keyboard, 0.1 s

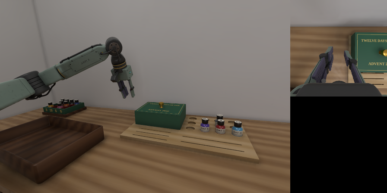R -94 148 722, 15 93 35, 92 0 -39, 33. Base. Camera 293, -1 23 97, 100 6 0

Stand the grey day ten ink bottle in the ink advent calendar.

> d22 s9
